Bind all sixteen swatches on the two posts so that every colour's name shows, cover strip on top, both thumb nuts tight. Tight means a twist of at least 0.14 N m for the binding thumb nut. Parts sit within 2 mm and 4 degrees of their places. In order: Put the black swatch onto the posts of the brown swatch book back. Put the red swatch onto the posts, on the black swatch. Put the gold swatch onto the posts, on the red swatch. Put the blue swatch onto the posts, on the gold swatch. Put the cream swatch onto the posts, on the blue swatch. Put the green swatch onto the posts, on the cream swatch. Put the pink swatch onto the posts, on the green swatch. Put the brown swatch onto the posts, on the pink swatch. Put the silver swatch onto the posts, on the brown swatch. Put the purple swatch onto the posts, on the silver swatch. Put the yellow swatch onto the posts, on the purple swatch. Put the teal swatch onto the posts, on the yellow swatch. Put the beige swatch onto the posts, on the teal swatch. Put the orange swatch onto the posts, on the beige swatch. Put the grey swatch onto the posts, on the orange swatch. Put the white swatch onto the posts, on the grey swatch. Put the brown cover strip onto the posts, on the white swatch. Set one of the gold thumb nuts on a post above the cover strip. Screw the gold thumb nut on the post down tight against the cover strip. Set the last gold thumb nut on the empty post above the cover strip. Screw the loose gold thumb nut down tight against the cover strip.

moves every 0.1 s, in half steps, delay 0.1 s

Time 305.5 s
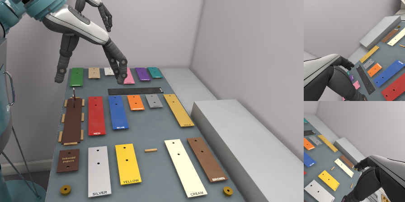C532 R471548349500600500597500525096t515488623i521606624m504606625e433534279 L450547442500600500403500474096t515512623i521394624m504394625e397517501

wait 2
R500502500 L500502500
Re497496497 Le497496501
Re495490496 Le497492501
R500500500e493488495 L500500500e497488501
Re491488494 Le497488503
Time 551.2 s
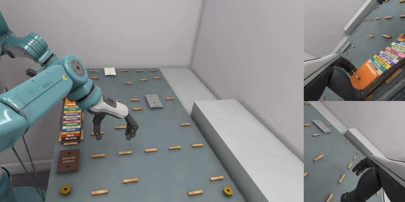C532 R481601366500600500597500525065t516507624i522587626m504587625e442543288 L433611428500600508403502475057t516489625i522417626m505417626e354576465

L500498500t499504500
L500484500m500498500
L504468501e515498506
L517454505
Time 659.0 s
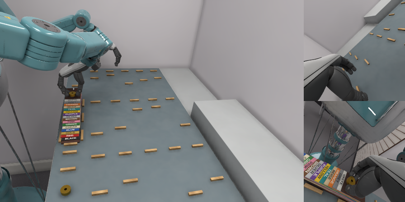C532 R433606426500600500400500496021t516529624i524565625m506564625e441540366 L454601493500600500403500475065t515493624i521413626m504413625e363574480

R500500500500520500500t500509497i499497499m500496498
R500500500500540500500t500506498i500498499m500498499
R498500499500562500500t501506498i500497499m500497499e537512428
R498500499503584499500
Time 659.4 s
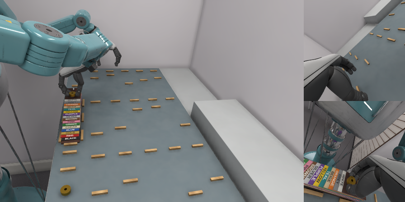C532 R433606426501600500401501512018t515530624i524564625m506562625e444541360 L454601493500600499403500475065t515493624i521413626m504413625e363574480

R498500499502596501500t502508499
R498498499502596501500m500497499e531502416
R498500499502592501500t502510498i499497499
R496500499502592501500m500496499e498530439
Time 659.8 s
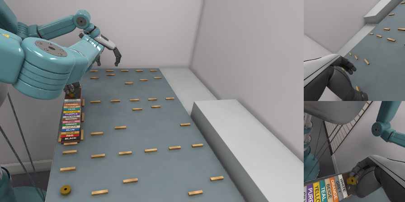C532 R433606426502600500429501571017t514530624i524563625m506562625e452543342 L454601493500600499403500475065t515493624i521413626m504413625e362574480

R496500499502592501500t503510497i499496499e477562448
R496500500502596501500
R497502501503600499500
R499500502503582499500
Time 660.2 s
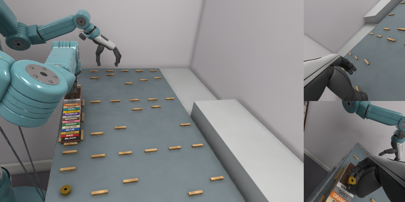C532 R433606426501600499490501599017t514531624i523563625m507562625e449552331 L454601493500600499403500475065t515493624i521413626m504413625e363574480

R500500504503542499500
R500500504
hold
hold
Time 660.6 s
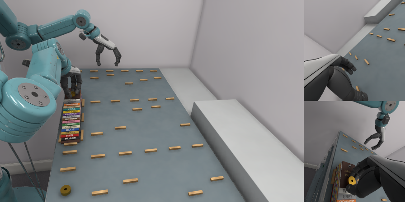C532 R433606426501600501527499596017t514530624i523563625m507561625e444559331 L454601493500600500403500475065t515493624i521413626m504413625e363574480

R497500503498496499500t502505499i500498500m500498499
R497500503498490499500t501500500i500500501m500499500
R499500502500476500500t500499500i500501500m500501500
R499500502500460500500t500499500i500502500m500502500
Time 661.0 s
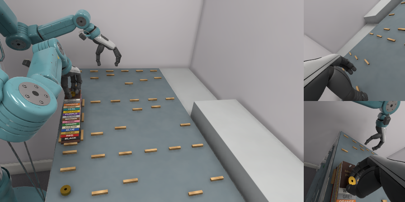C532 R433606426501600500524500597018t514529624i523563625m507561625e444559331 L454601493500600500403500475065t515493624i521413626m504413625e363574480

R500500500498442499500t500499500i500503500m500503500
R500500500498428499500t500498500i500503500m500503500
R502500501500424500500t500498500i500501500
R502500501500428500500m500503500
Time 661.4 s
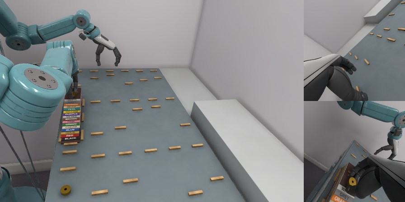C532 R432606426501600500484500599023t514527624i523566625m507565625e450551332 L454601493500600500403500475065t515493624i521413626m504413625e362574480

R502500501500454500500m500502500
hold
Rt501500500i500501500m500501500
Ri500502500
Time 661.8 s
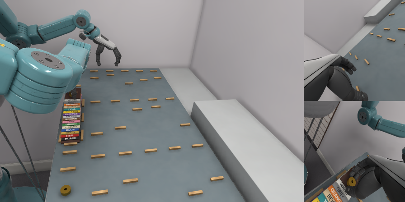C532 R433606426501600501451500587026t514526624i523566625m507567625e452546336 L454601493500600500403500475065t515493624i521413626m504413625e363574480

Rt501503500i500498500m500497500
Rt501509500i500494500m500491500
Rt501506500i500495500m500495500
Rt501506498i500499499m500500499
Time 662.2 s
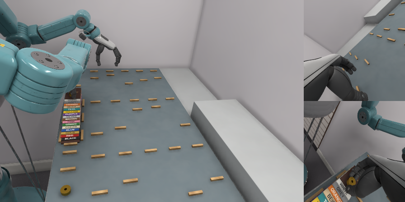C532 R433606426501600500452500588020t515528625i523563625m507563625e452546336 L454601493500600500403500475065t515493624i521413626m504413625e363574480

R500500500500502500500t502515495i499497498m499498497
R499500502500506500500t503524491i499492497m499492496
R497500501500510500500t503523491i499490496m499492496
R497498503502518501500t503524491i498488496m500491496
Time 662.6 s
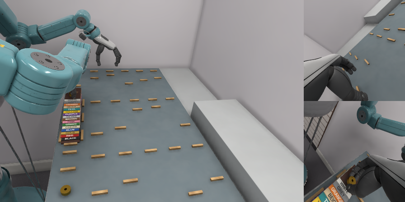C532 R433606426501600500454501589016t515531623i524563625m506562624e452546335 L454601493500600500403500475065t515493624i521413626m504413625e363574480

R497498503502528501500
R497498503500538500500m500491497
R497498503500544500500
R497498503502548501500
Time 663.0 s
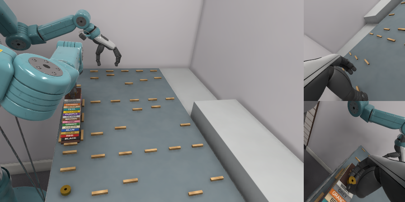C532 R433606426501600500475501597016t514531624i523562624m506561624e452548333 L454601493500600500403500475065t515493624i521413626m504413625e363574480

R497498501502548501500
R497498503502548501500
R499498504500548500500
R497498503500548500500
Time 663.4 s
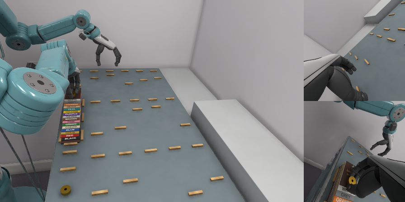C532 R433606426501600500510500600016t514531624i523562624m506561624e448554331 L454601493500600500403500475065t515493624i521413626m504413625e363574480

R497498503502548501500
R497498503502548501500
R499498504501548498500
R499498504501548498500e473522524
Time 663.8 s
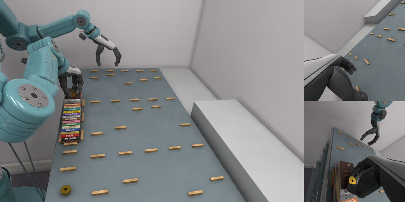C532 R433606426501600500543500590016t514531624i523562624m506561624e442561333 L454601493500600500403500475065t515493624i521413626m504413625e363574480

R499498504502548501500
R499498504502548501500
R499498504501548498500
R499498504501548498500
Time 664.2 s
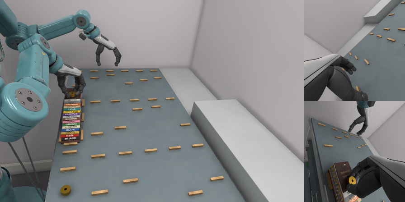C532 R433606426501600500572500570016t514531624i523562624m506561624e436566337 L454601493500600500403500475065t515493624i521413626m504413625e363574480

R499498504500544500500e480504535
R499498504500528500500
hold
hold
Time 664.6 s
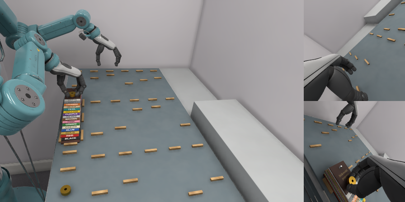C532 R433606426501600499587500550016t513531623i523562624m506562624e432568344 L454601493500600500403500475065t515493624i521413626m504413625e363574480

R500500500500500500500
hold
hold
hold
Rt504521493i499490497m499492496
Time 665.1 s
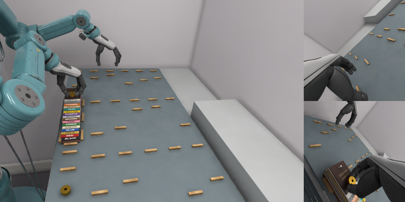C532 R433606426501600499587500550015t514531623i523562624m506561624e431568344 L454601493500600500403500475065t515493624i521413626m504413625e363574480

Rt502509498i500496499m500497499
Rt500499500i500501500m501500500
Rm500501500
Rt500499500i499502500m500502500
Rt500499500i500502500m500502500
Rt500496500i500504500m500505500
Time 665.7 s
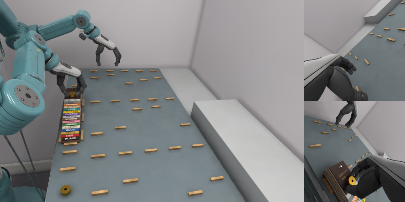C532 R433606426501600499587500550021t514529624i523565625m506564624e431568344 L454601493500600500403500475065t515493624i521413626m504413625e363574480

Rt501494500i500505500m500506500
Ri500504500
Rm500503501
Ri501501501m500501501
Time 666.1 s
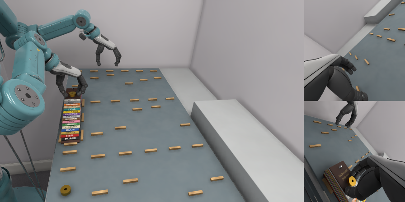C532 R433606426501600499587500550032t514523624i523570625m506570625e431568344 L454601493500600500403500475065t515493624i521413626m504413625e363574480

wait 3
R499500502500496500500i500499500
R499498502500488500500t501505499i500496499m500497499
R499498502500468500500t501501501i500498500m500498500
R500500500500444500500t501504500i500497500m500498500
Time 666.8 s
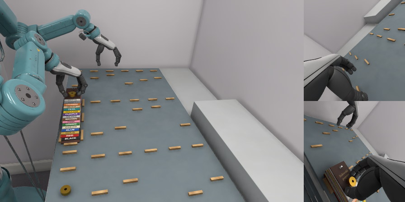C532 R432606426501600499585500553031t515524624i524569625m506570625e432567343 L454601493500600500403500475065t515493624i521413626m504413625e363574480

R501500498500420500500t501510498i499495499m500495499e555464448
R501500498500408500500t499500500i500501500m500501500
R502498501502438501500t499497500m500502500
Rt499495502
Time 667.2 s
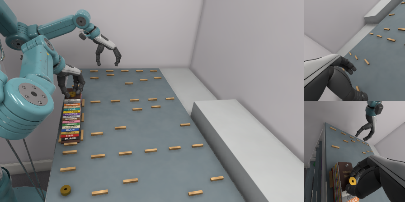C532 R432606426502600499546500589021t516529623i523565625m506566624e442561334 L454601493500600500403500475065t515493624i521413626m504413625e362574480

R500500500501496503500t500497501
Rt500499500
hold
Rt500505500i500497500m500498501
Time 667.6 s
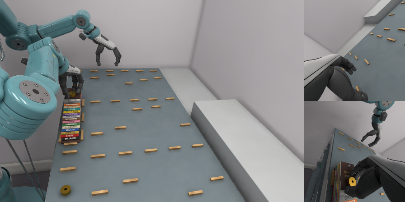C532 R432606426501600500536499593029t515524625i524568625m506569625e444559332 L454601493500600500403500475065t515493624i521413626m504413625e362574480

Rt500510500i500491500m500493500
Rt500506500i500494500m500494500
Rt501508498i499497499m500497499
R501500503498502499500t502519493i498494497m500494497
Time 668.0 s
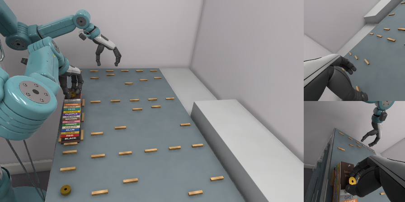C532 R432606426501600500537499593019t515529625i524562626m506564625e444559332 L454601493500600500403500475065t515493624i521413626m504413625e362574480

R501500503498504499500t503530487i498487495m499488494
R501498503500508500500t503530487i498487495m499488494
R501498503502516501500t503531486i498484494m499485493
R501498503503526499500t503530487
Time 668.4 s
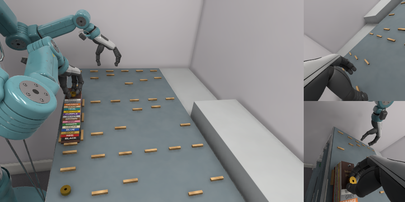C532 R432606426501600499540500592015t516533623i523561625m506563624e443560333 L454601493500600500403500475065t515493624i521413626m504413625e362574480

R499500502501534498500
R499500502500538500500i497486495
R500498500500540500500e480514524
R502498501500540500500
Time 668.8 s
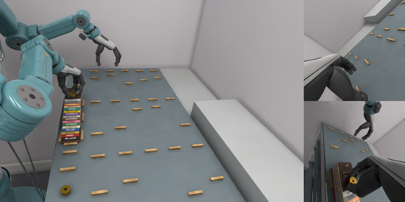C532 R432606426501600500560500580014t515532624i524560624m505563624e439564336 L454601493500600500403500475065t515493624i521413626m504413625e362574480

R502498501500540500500
R500498500500540500500
R500498500501540498500
R498498499501542498500
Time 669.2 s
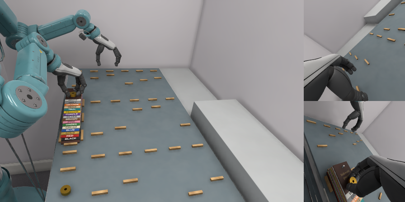C532 R433606426500600500581500559014t515533624i523561625m505563624e434567341 L454601493500600500403500475065t515493624i521413626m504413625e363574480

R498498499500542500500
R500498500500538500500e485496533
R500498500498522499500
R500498500498508499500
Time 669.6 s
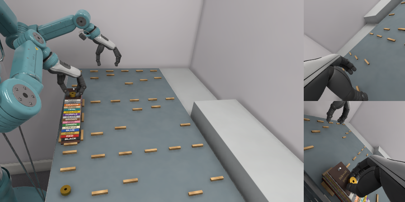C532 R433606426501600500595499532014t515533624i523560625m505563624e428569348 L454601493500600500403500475065t515493624i521413626m504413625e363574480

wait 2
Rt502516495i499493498m500492497
Rt501500500i500499500m500499500
Rt500499500i500501500m500501500
Rt500499500i500501500m500501500
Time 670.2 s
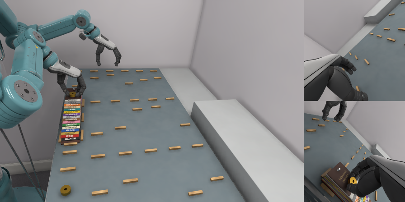C532 R433606426501600499596499529016t514532624i523561625m506564625e428568349 L454601493500600500403500475065t515493624i521413626m504413625e362574480

Rt500499500i500502500m500502500
Rt500498500i500502500m500502500
Rt501492500i500508500m500506500
Rt501493500
Rt501496500m501502500
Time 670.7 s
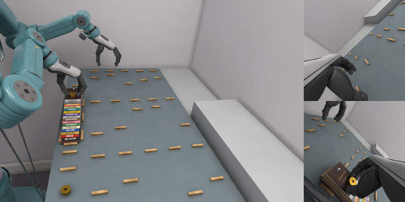C532 R433606426501600499596499529025t514527624i523566625m506568625e428568349 L454601493500600500403500475065t515493624i521413626m504413625e362574480

Ri501501500
hold
hold
R500500500500496500500t500502500
R500500500500490500500t501508499i499497500m500497499
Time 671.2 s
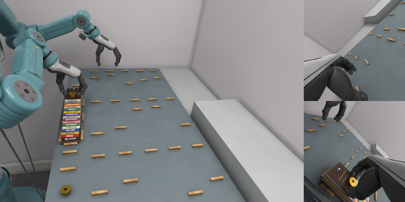C532 R433606426501600499596499529032t515523624i524570625m507571625e428568349 L454601493500600500403500475065t515493624i521413626m504413625e362574480

R500500500500472500500t500502500i500499500m500499500
R501500498500452500500t501508498i499495499m500495499
R501500498500432500500t500497501i501500500m500500501e552478450
R501500498500418500500i500501501
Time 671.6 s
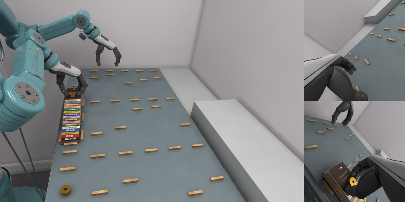C532 R433606426501600499588499548025t515528623i524568625m507568625e432567344 L454601493500600500403500475065t515493624i521413626m504413625e362574480

R503500499499412502500t499495501
R500500500499418502500i500501500e552456456
R500498500502448501500
R502500501502480501500t500501500
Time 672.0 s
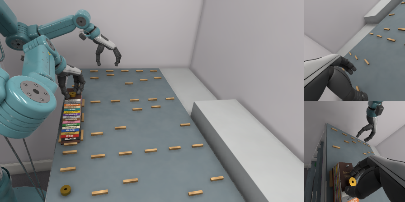C532 R433606426502600499545500590029t515525624i524569626m507569626e443559334 L454601493500600500403500475065t515493624i521413626m504413625e363574480

Rt500501500
hold
Rt500503500i500497500m500497500
Rt500508500i500492500m500491500
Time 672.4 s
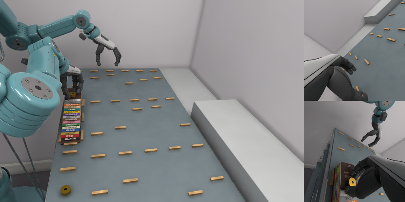C532 R433606426501600500536499593028t515525624i524569625m507569626e445558333 L454601493500600500403500475065t515493624i521413626m504413625e363574480

Rt500504500i500496500m500497500
Rt501509498i499498499m500497498
R500500500500502500500t502519493i499495497m499494496
R500500500500506500500t503529488i498489496m499489494
